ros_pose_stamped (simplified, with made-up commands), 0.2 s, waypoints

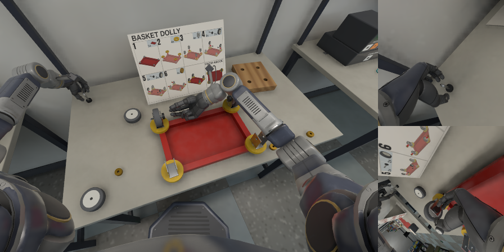R 493 64 111, -33 95 -1, 25 8 -97, 29, tips 15 25 124, 24 69 126, 6 69 125, -10 40 66, -21 39 60. L 634 502 49, 0 0 -100, -100 -5 0, 41, tips 15 -19 124, 23 -74 125, 6 -75 125, -10 -41 66, -22 -39 60. Base. Head 0 57. Camera 104 2 598, 54 0 -84, 0 -100 0
right_pose: {position: {x: 0.4932, y: 0.0641, z: 0.1107}, orientation: {x: -0.679, y: -0.207, z: 0.025, w: 0.704}}
right_gripper: {position: 0.0288}
right_thumb: {thumb_x: 0.0149, thumb_y: 0.0251, thumb_z: 0.1241}
right_index: {index_x: 0.0237, index_y: 0.0688, index_z: 0.1255}
right_middle: {middle_x: 0.0062, middle_y: 0.0689, middle_z: 0.1253}
right_ring: {ring_x: -0.0101, ring_y: 0.0399, ring_z: 0.0660}
right_little: {little_x: -0.0211, little_y: 0.0388, little_z: 0.0598}
left_pose: {position: {x: 0.6340, y: 0.5025, z: 0.0489}, orientation: {x: 0.724, y: -0.690, z: 0.001, w: 0.002}}
left_gripper: {position: 0.0409}
left_thumb: {thumb_x: 0.0152, thumb_y: -0.0187, thumb_z: 0.1244}
left_index: {index_x: 0.0234, index_y: -0.0744, index_z: 0.1251}
left_middle: {middle_x: 0.0062, middle_y: -0.0748, middle_z: 0.1255}
left_ring: {ring_x: -0.0100, ring_y: -0.0406, ring_z: 0.0663}
left_little: {little_x: -0.0216, little_y: -0.0388, little_z: 0.0595}
base: {forward: 0.0000, left: 0.0000, turn_left: 0.000}
head: {pan: 0.002, tilt: 0.998}

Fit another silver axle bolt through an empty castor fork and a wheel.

right_pose: {position: {x: 0.4931, y: 0.0641, z: 0.1108}, orientation: {x: -0.678, y: -0.207, z: 0.024, w: 0.704}}
right_thumb: {thumb_x: 0.0150, thumb_y: 0.0246, thumb_z: 0.1242}
right_index: {index_x: 0.0237, index_y: 0.0689, index_z: 0.1255}
right_middle: {middle_x: 0.0062, middle_y: 0.0690, middle_z: 0.1252}
right_ring: {ring_x: -0.0102, ring_y: 0.0399, ring_z: 0.0658}
right_little: {little_x: -0.0208, little_y: 0.0387, little_z: 0.0598}
left_pose: {position: {x: 0.6341, y: 0.5015, z: 0.0286}, orientation: {x: 0.724, y: -0.690, z: 0.001, w: 0.001}}
left_gripper: {position: 0.0410}
left_thumb: {thumb_x: 0.0154, thumb_y: -0.0189, thumb_z: 0.1244}
left_index: {index_x: 0.0233, index_y: -0.0742, index_z: 0.1250}
left_middle: {middle_x: 0.0062, middle_y: -0.0755, middle_z: 0.1252}
left_ring: {ring_x: -0.0100, ring_y: -0.0407, ring_z: 0.0665}
left_little: {little_x: -0.0214, little_y: -0.0389, little_z: 0.0595}
base: {forward: 0.0000, left: -0.0002, turn_left: 0.000}
